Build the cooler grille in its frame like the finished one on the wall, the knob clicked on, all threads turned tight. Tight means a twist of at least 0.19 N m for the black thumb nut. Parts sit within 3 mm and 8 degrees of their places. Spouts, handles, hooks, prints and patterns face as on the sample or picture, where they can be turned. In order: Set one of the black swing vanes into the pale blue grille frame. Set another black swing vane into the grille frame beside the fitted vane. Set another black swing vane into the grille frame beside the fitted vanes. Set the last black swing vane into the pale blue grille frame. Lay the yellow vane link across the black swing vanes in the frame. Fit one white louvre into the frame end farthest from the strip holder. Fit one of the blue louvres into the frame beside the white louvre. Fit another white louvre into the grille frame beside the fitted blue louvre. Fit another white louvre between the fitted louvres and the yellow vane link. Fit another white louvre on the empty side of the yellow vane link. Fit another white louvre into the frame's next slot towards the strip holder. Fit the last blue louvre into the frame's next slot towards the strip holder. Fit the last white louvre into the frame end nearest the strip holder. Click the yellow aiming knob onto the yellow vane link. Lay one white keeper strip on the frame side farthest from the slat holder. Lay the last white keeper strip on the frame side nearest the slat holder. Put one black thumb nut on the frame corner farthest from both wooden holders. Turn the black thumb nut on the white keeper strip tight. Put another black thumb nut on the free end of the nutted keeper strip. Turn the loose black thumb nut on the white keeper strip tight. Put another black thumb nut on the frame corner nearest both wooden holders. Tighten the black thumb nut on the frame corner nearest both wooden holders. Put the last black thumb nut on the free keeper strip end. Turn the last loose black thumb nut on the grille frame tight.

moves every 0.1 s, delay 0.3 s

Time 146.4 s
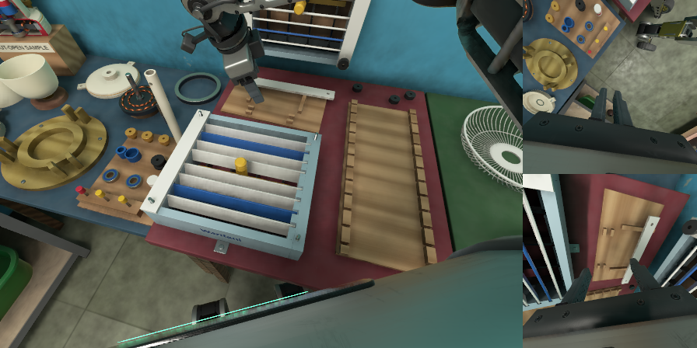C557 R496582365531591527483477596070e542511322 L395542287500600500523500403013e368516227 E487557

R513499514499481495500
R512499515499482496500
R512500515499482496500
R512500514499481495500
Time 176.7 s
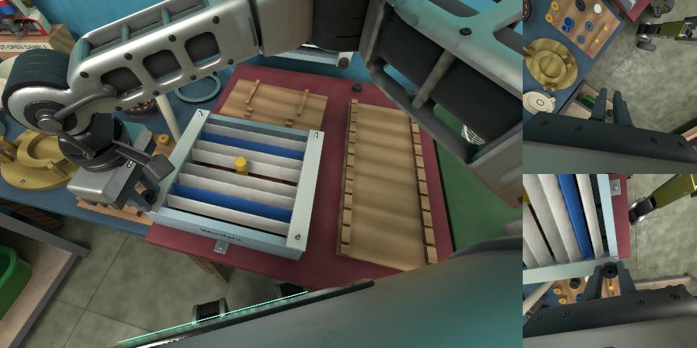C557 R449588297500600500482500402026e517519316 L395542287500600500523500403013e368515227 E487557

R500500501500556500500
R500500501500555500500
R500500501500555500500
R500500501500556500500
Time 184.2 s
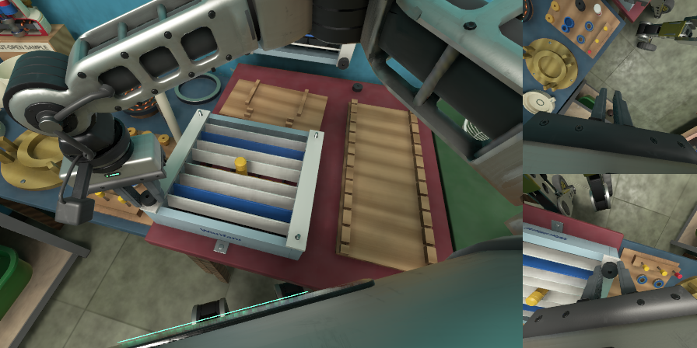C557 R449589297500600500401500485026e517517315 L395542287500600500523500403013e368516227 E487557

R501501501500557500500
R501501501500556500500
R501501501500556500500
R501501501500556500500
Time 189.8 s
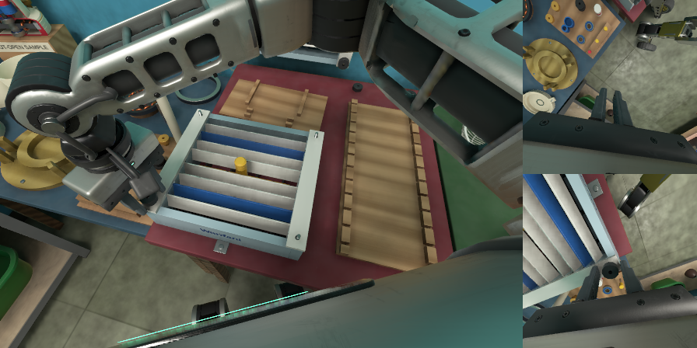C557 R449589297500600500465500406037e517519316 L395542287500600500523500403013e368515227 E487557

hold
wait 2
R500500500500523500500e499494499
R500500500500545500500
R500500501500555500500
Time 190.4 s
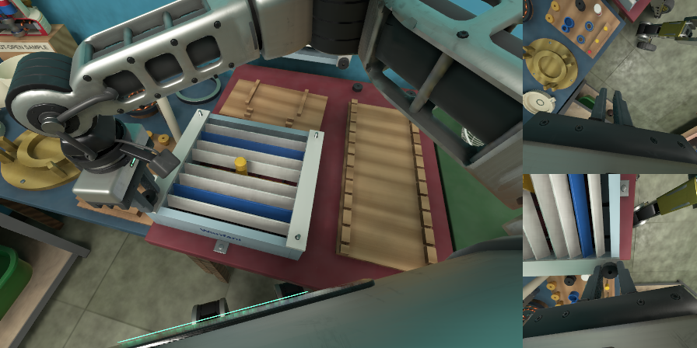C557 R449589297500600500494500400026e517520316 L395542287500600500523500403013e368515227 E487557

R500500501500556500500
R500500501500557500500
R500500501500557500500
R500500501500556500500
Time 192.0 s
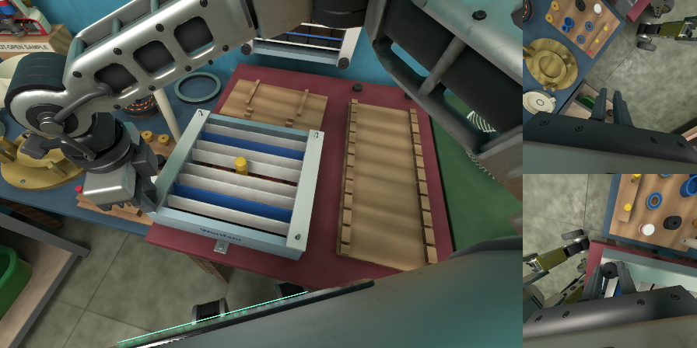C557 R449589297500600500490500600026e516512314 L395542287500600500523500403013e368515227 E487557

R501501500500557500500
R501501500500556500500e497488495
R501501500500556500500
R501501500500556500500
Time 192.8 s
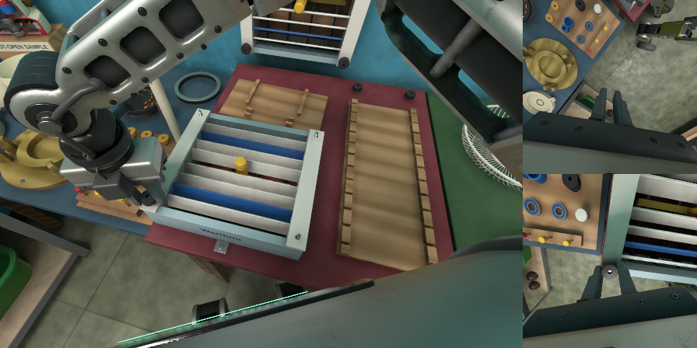C557 R449589297500600500600500502026e514505311 L395541287500600500523500403013e368515227 E487557

R500501500500553500500
R500501500500534500500
R500501500500513500500
hold
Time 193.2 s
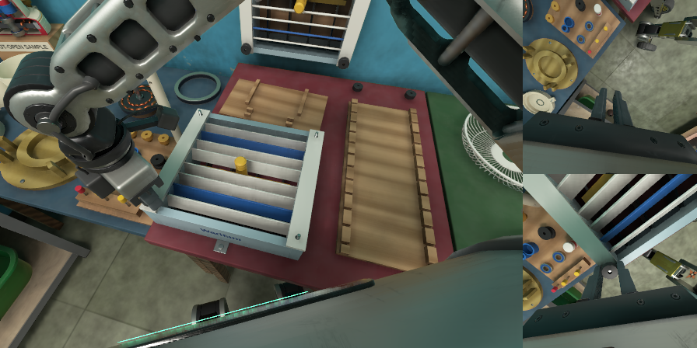C557 R449589297500600500570500429026e512500308 L395541287500600500523500403013e368515227 E487557

hold
R500501500500499500511
hold
hold
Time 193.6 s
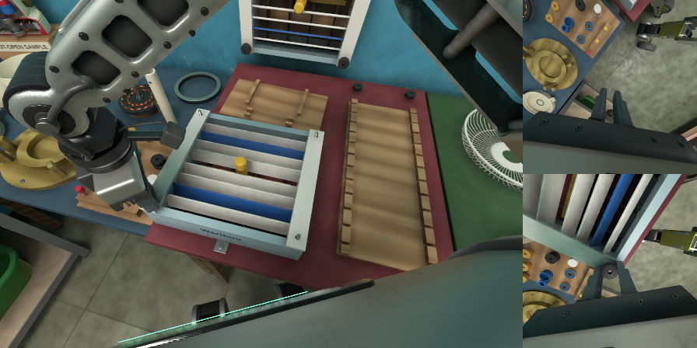C557 R449589297500600500545500411026e511499307 L395541287500600500523500403013e368515227 E487557

hold
R500499500500496500500
R500499500500478500500
R500500500500458500500
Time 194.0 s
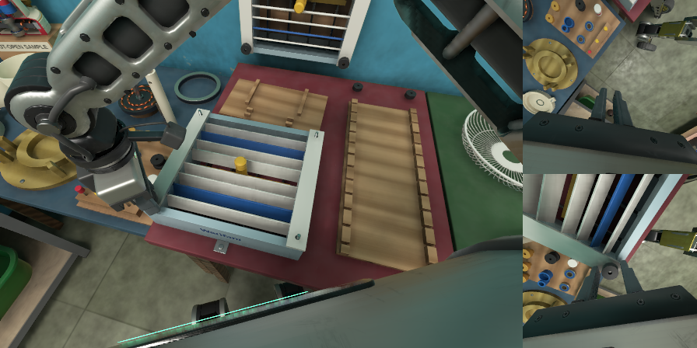C557 R449589297500600500546500411037e511499307 L395541287500600500523500403013e368515227 E487557

R500500500500447500500
R500500500500445500500
R500500500500445500500
R500500500500445500500
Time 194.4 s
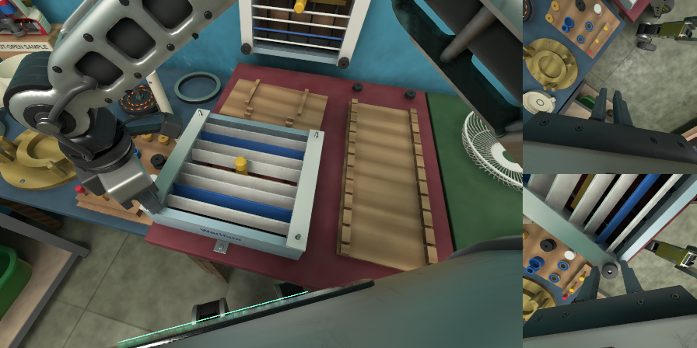C557 R449589297500600500571500429037e512501308 L395541287500600500523500403013e368515227 E487557

R500500500500445500500
R500500500500445500500
R501501500500445500500
R500500500500444500500
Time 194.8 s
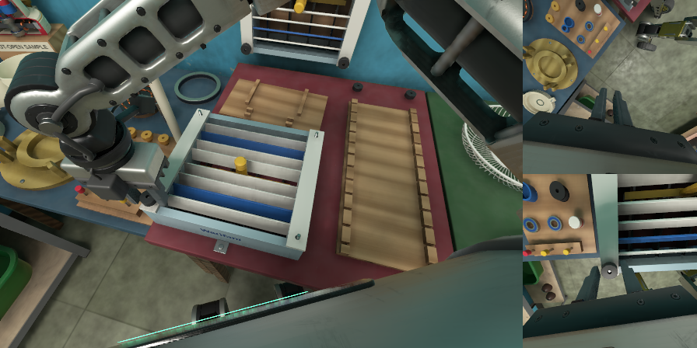C557 R449589297500600500600500502037e514505311 L395541287500600500523500403013e368515227 E487557

R500500500500444500500
R500500500500445500500
R500500501500445500500
R500500501500445500500
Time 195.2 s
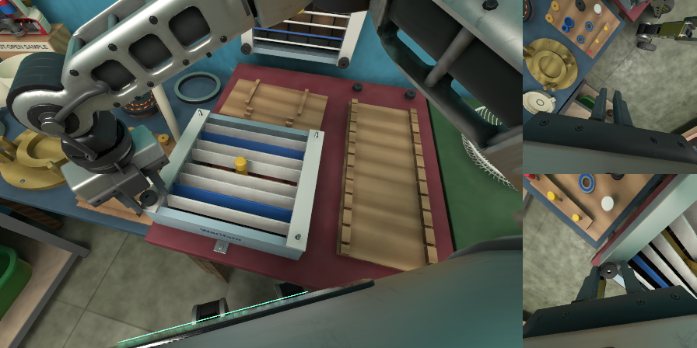C557 R449589297500600500568500574037e515509313 L395541287500600500523500403013e368515227 E487557

R500500500500445500500
R500500500500445500500e500504501
R500500500500445500500
R500500500500445500500
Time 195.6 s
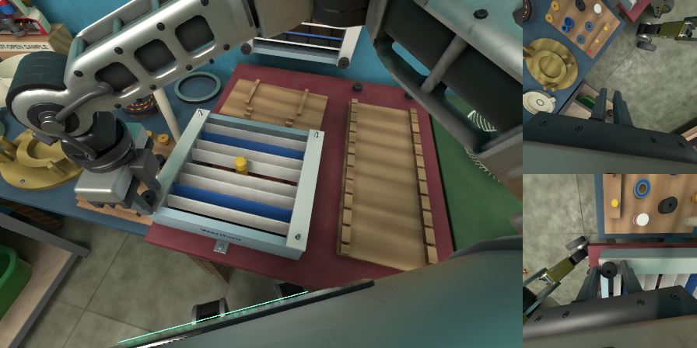C557 R449589297500600500494500600037e516513314 L395541287500600500523500403013e368515227 E487557

R500501499500445500500
R499500500500445500500
R499500500500445500500
R500500500500445500500
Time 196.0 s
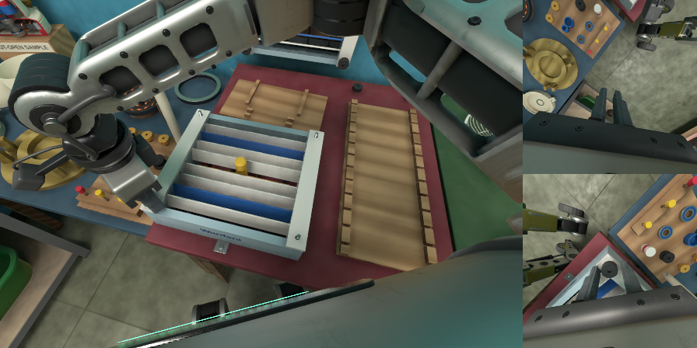C557 R449589297500600500424500565037e516515315 L395542287500600500523500403013e368516227 E487557

R500500500500444500500
R500500500500444499500
R500500500500445499500
R500500500500449500463
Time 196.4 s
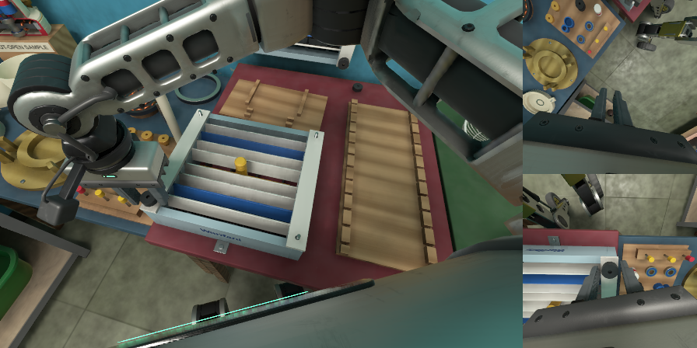C557 R449589297500600500400500490037e517517315 L395542287500600500523500403013e368516227 E487557

R500500500500467500500
hold
hold
hold
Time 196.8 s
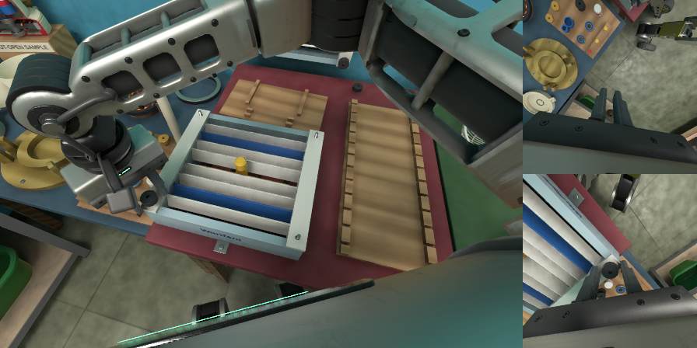C557 R449589297500600500437500422032e517519316 L395542287500600500523500403013e368515227 E487557

hold
hold
R501500501500522500500e498496499
R501500501500545500500
R501500501500555500500
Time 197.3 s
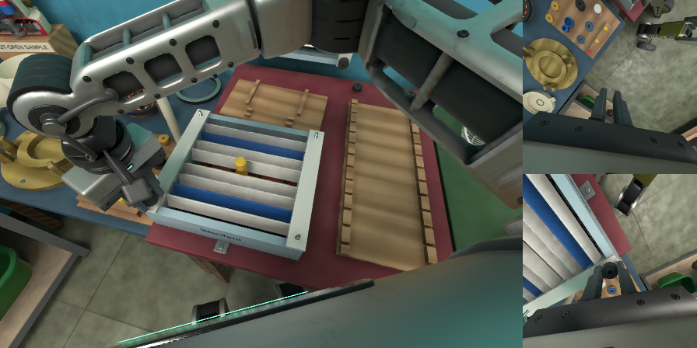C557 R449589297500600500446500416026e517520316 L395542287500600500523500403013e368515227 E487557

R501500501500556500500
R500500501500556500500
R501500501500556500500
R501500501500556500500
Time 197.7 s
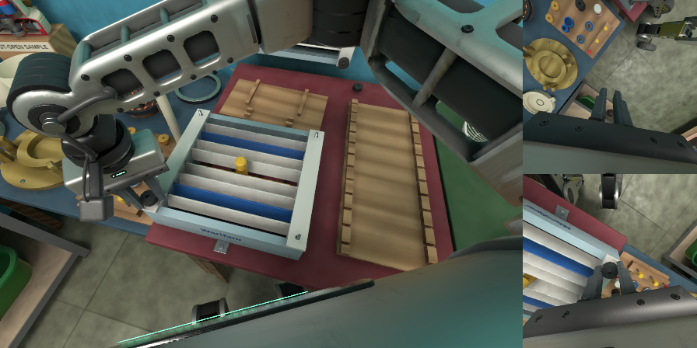C557 R449589297500600500408500462026e517518315 L395542287500600500523500403013e368515227 E487557

R501500501500556500500
R500500500500500500500
hold
hold
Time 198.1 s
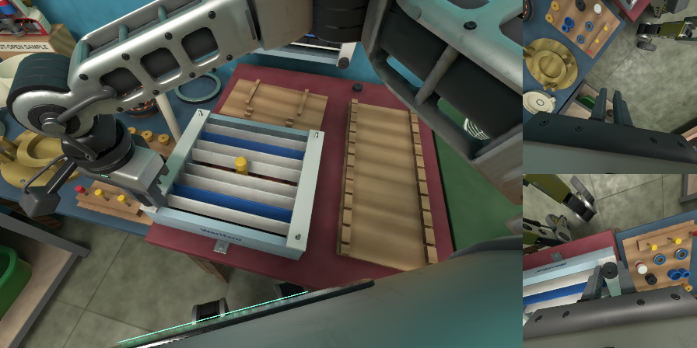C557 R449589297500600500408500539026e517517315 L395542287500600500523500403013e368515227 E487557

hold
hold
R500500500500501500500
R500500500500510500500
R500500500500519500500
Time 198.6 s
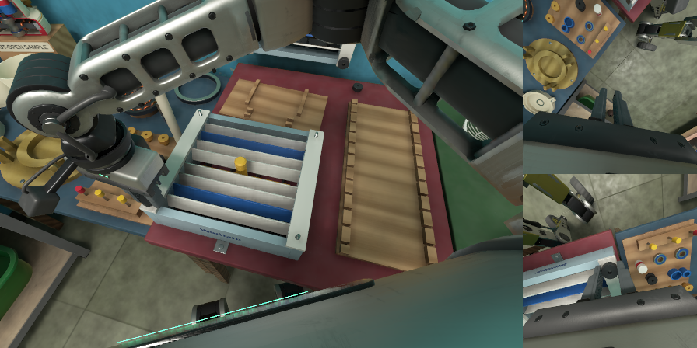C557 R449589297500600500405500531026e517517315 L395542287500600500523500403013e368515227 E487557

R500500500500517500500
hold
hold
hold
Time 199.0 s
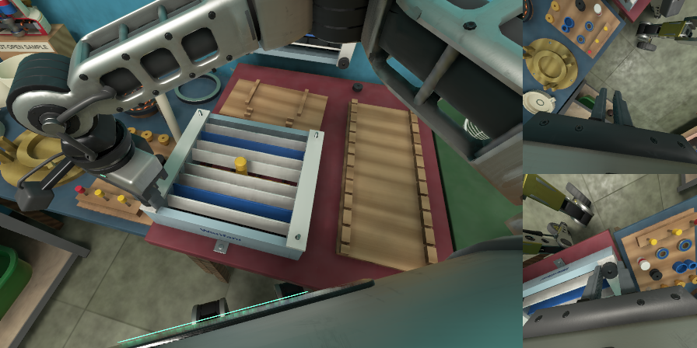C557 R449589297500600500411500545026e517517315 L395542287500600500523500403013e368515227 E487557

R500500500500502500511
hold
hold
hold
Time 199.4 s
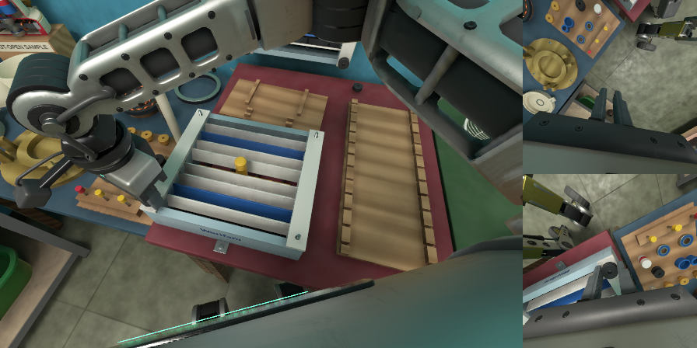C557 R449589297500600500412500548029e517516315 L395542287500600500523500403013e368515227 E487557

hold
R500492500500500500506
R502485502500501500500
R513484509500506502500
R525488517500512504500
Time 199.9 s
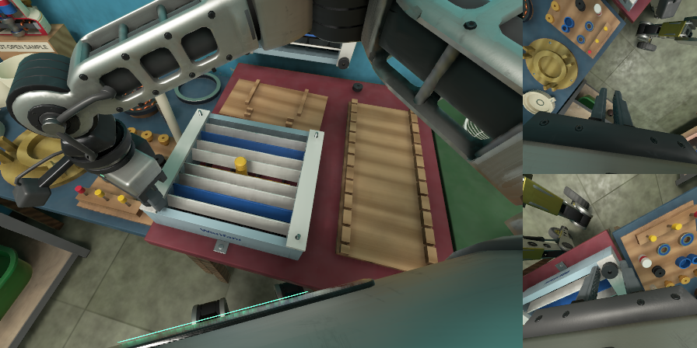C557 R449589297500600500413500549037e517516315 L395542287500600500523500403013e368515227 E487557

R533493523500516505500
R536497526500518505500
R537500527500519505500
R537501527500519505500
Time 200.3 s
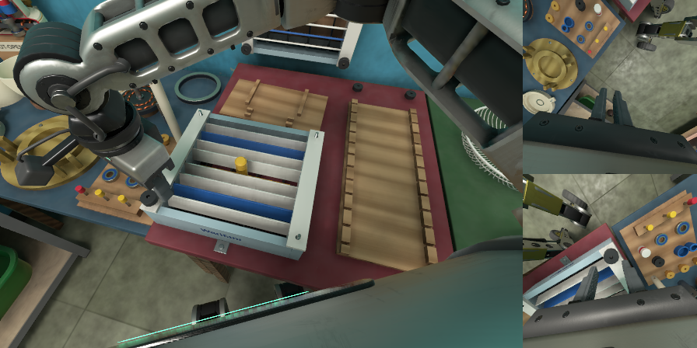C557 R454584300497600500417497556043e524513318 L395542287500600500523500403013e368515227 E487557

R537500527500519505500e548497503
R537500527500519505500e548495499
R537500527500519505500
R537500527500519505500
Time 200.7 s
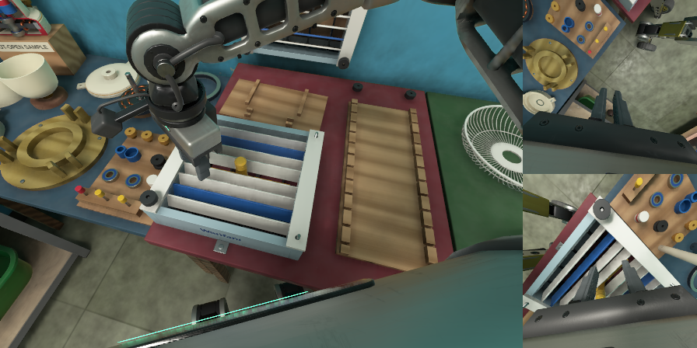C557 R470583311489599502436491577043e545511322 L395542287500600500523500403013e368515227 E487557

R538500527500519505500
R538500527500518505500
R537500527500518505500
R537501527500519505500
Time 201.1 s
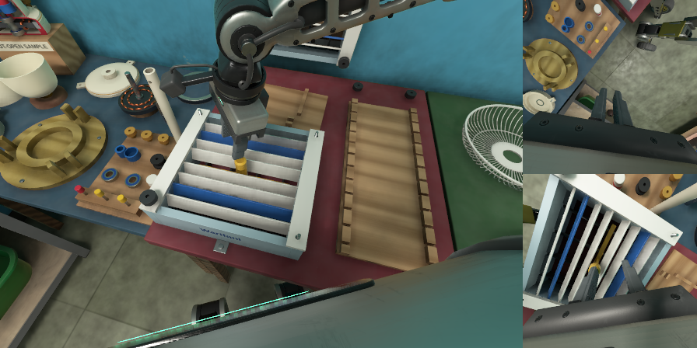C557 R486582323483598506461487591043e565510321 L395541287500600500523500403013e368515227 E487557

R538500528500519505500
R538500528500519505500e533503482
R538500528501519505500
R537500528501519505500
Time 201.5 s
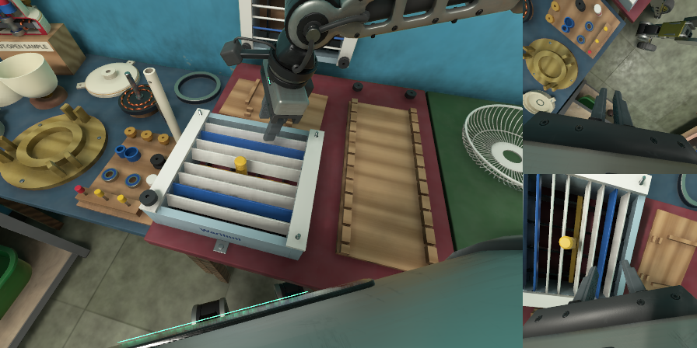C557 R501582335477597512488485598043e583513315 L395541287500600500523500403013e368515227 E487557

R538500527500519505500
R538499528500518505500
R538499528500519505500
R538500528500519505500
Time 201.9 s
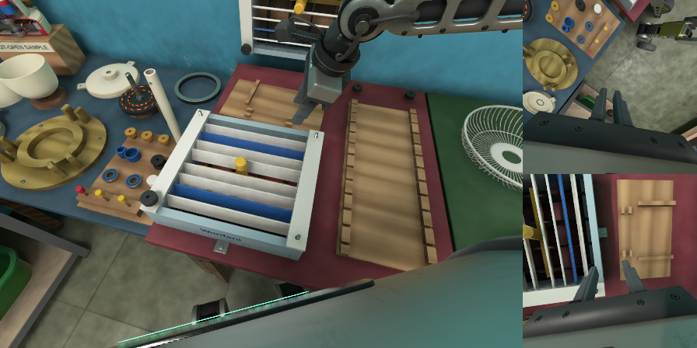C557 R518583346474595519517485597043e597516307 L395542287500600500523500403013e368516227 E487557

R538500528501519506500
R539500528501519506500e512503487
R539500528500519505500e509499489
R539500527500519505500
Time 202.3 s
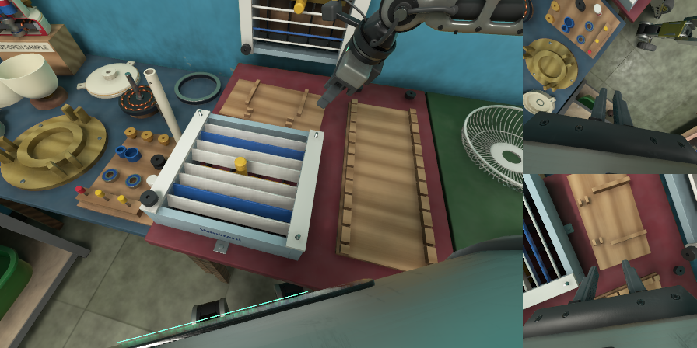C557 R534583358473593526545488589043e605519300 L395542287500600500523500403013e368516227 E487557

R538500528501518505500
R539500528501519505500
R537504530500519505500
R534509530500518505500
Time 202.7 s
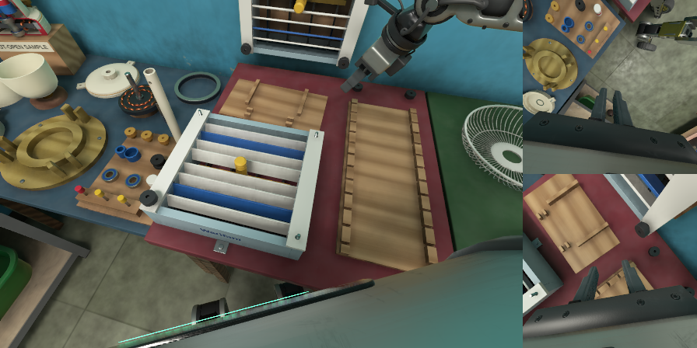C557 R551582370474590534568492573043e609519296 L395541287500600500523500403013e368515227 E487557

R524515527500513503500
R512520521500508502500
R502519515
R498516510501501500500
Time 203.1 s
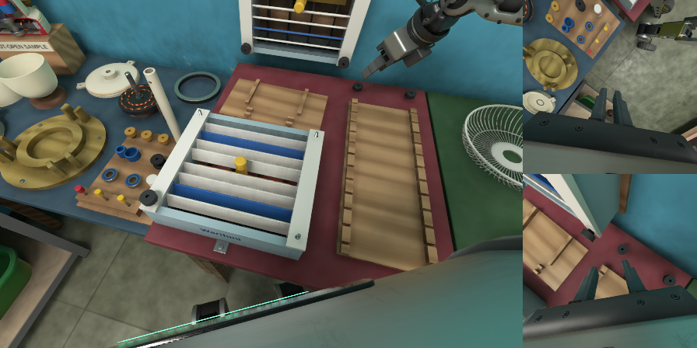C557 R566584382477588541586498552043e609521296 L395541287500600500523500403013e368515227 E487557

R497514507
R497514507
R496513506
R497511506
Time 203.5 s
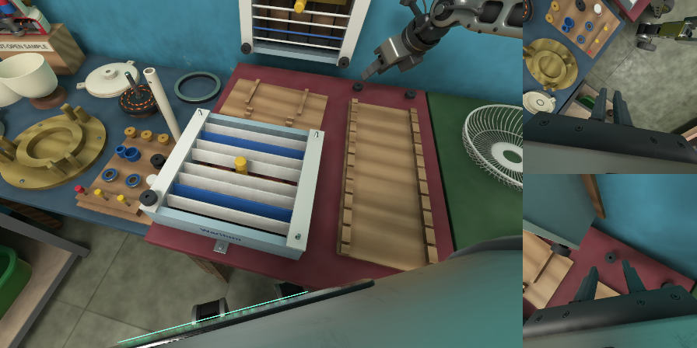C557 R569592389478588543589500545043e605524301 L395541287500600500523500403013e368515227 E487557

R498507503
hold
hold
hold
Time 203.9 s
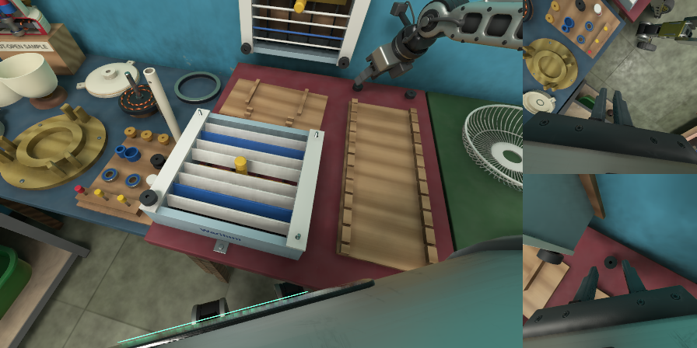C557 R568597392479588543589500545043e602526304 L395541287500600500523500403013e368515227 E487557

R500504501
R500510502500501500500
R498515504
R497516505
R497513505
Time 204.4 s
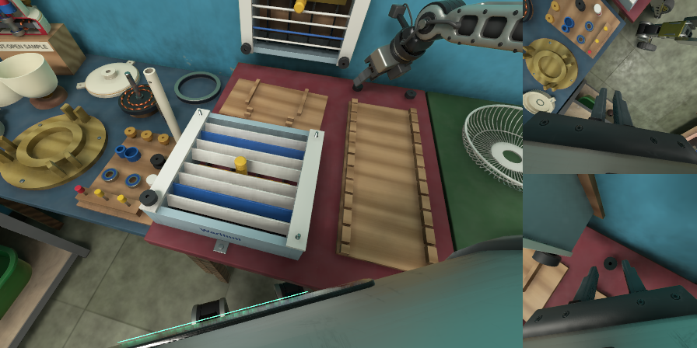C557 R567598392479588543589500545043e601527304 L395541287500600500523500403013e368515227 E487557

R498508504500500500460
R500504502500501500460
R500501501500500500473
R500502500
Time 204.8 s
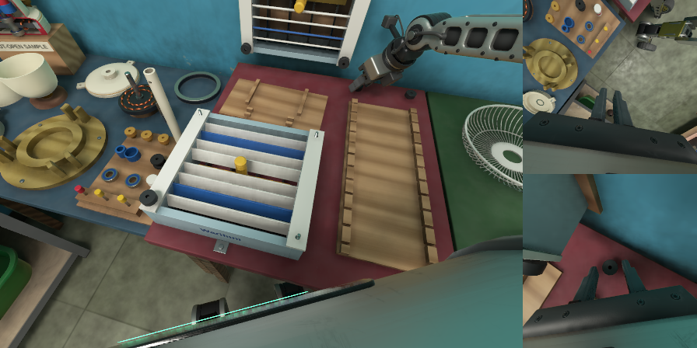C557 R566604394479588543590500545043e598530306 L395541287500600500523500403013e368515227 E487557

hold
hold
R502495496
R504487492
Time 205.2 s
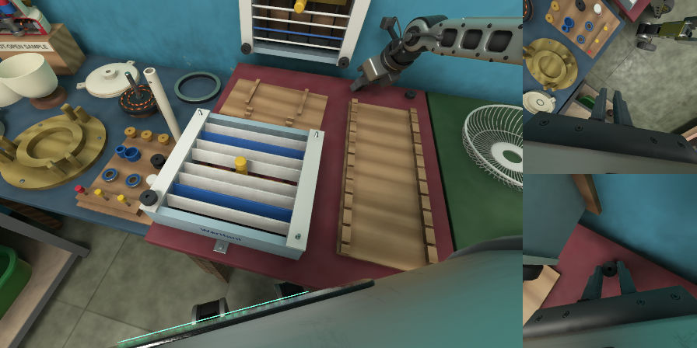C557 R566605395479588543590500544026e597530307 L395541287500600500523500403013e368515227 E487557

R506473487e516484488
R508463481e522480481
R507455476500499500500e524481475
R502456471499496500500e523485473
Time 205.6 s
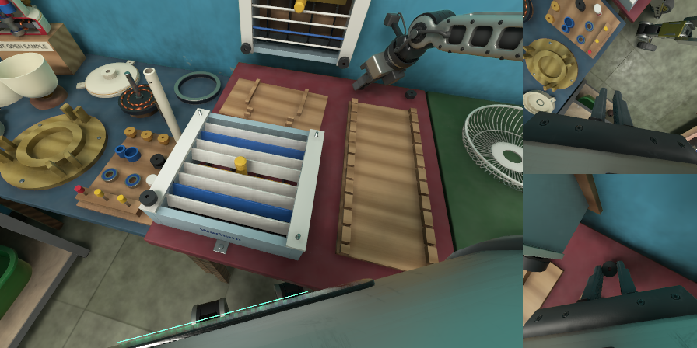C557 R567602393479588543590500544026e599529305 L395541287500600500523500403013e368515227 E487557

R486467468499490500500
R471481467500485500500
R463492472500482501500
R461497479499480501500
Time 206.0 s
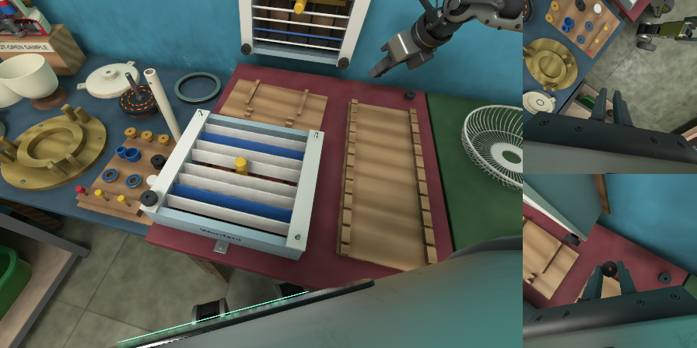C557 R569584382478588542588499548026e609522296 L395542287500600500523500403013e368515227 E487557

R461500485499480500500
R461500488500480500500
R462500490500480500500
R463499491500480500500
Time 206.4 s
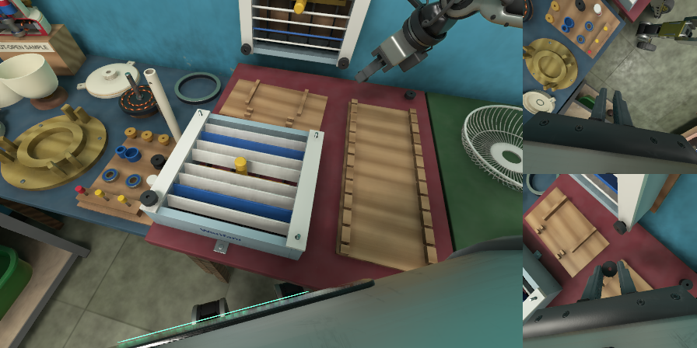C557 R553581371467588535572500569026e611521292 L395542287500600500523500403013e368515227 E487557

R464500492500481500500e485498517
R465500492500481501500e483498518
R464499492500480501500e482497517
R465499492500480500500e480500518
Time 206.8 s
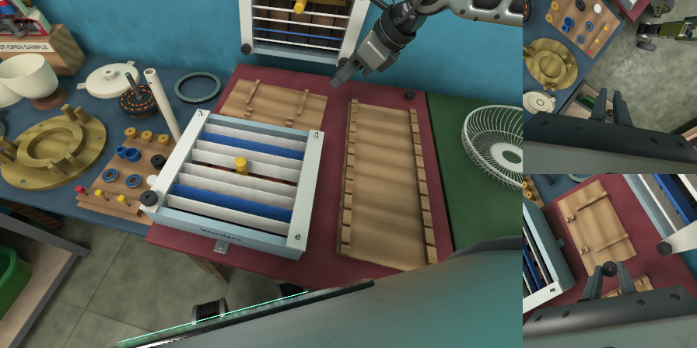C557 R538581367459588524549500587026e607521298 L395542287500600500523500403013e368516227 E487557

R465499492500481500500e479502518
R465499492500481500500e477502518
R465500492500481500500e476502517
R465500492500480500500e472503518
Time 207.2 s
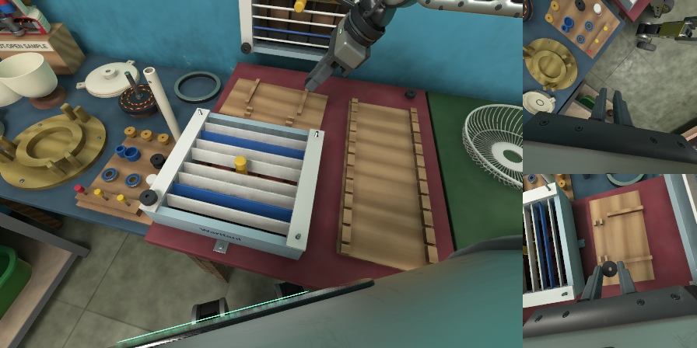C557 R523580364453588511522500598026e599520306 L395541287500600500523500403013e368516227 E487557

R465499492500480500500
R466499492500481500500
R466499492500481500500
R466500492500481500500
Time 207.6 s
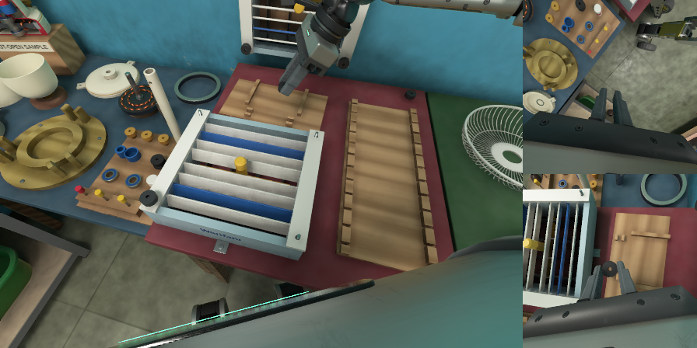C557 R508580360452588497493500600026e588520313 L395541287500600500523500403013e368515227 E487557

R466500492500481500500
R466499492500481501500
R467500492500480500500
R467500493500480500500
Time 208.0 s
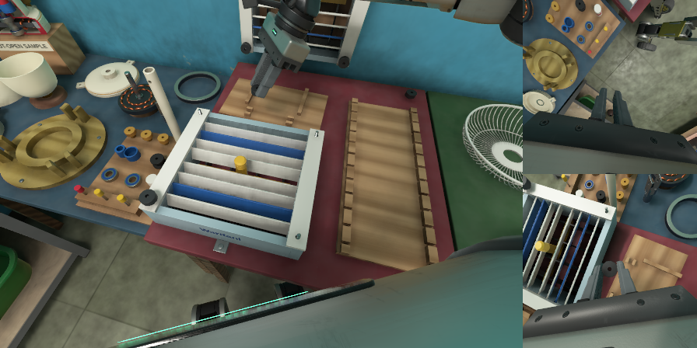C557 R493579357455588483465500594026e575522320 L395541287500600500523500403013e368515227 E487557

R466499493500481500500
R467499493501481500500
R468500493501481500500
R470502494500482500500
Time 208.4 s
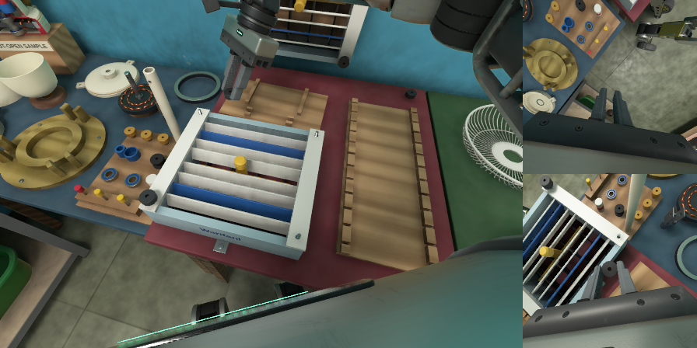C557 R479579353462588470439500580026e557524323 L395541287500600500523500403013e368515227 E487557

R476505495500486500500
R484508496501491500500
R493509499501496500500
R498507500
